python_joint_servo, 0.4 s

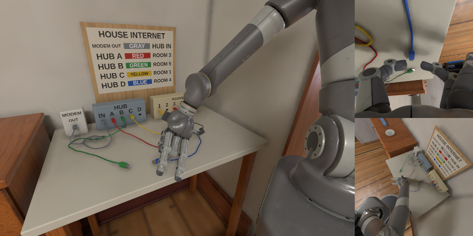R joints 71 33 69 135 -14 23 -146, 498 56 857, 26 43 -86, -77 63 9, 31, tips 0 -28 158, 30 125 157, 0 26 160, -30 124 157. Torso joints 662. Base. Camera 164 402 1223, 55 -72 -42, -79 -61 1
arm.servo_j([1.238, 0.582, 1.205, 2.349, -0.250, 0.400, -2.554])
arm.gripper.move(0.031)
arm.move_thumb(0.000, -0.028, 0.158)
arm.move_index(0.030, 0.125, 0.157)
arm.move_middle(0.000, 0.026, 0.160)
arm.move_ring(-0.030, 0.124, 0.157)
torso.move(0.662)
base.move(0.000, 0.000, 0.000)

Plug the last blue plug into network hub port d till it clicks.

arm.servo_j([1.152, 0.640, 1.103, 2.340, -0.293, 0.345, -2.549])
arm.move_thumb(0.000, -0.029, 0.158)
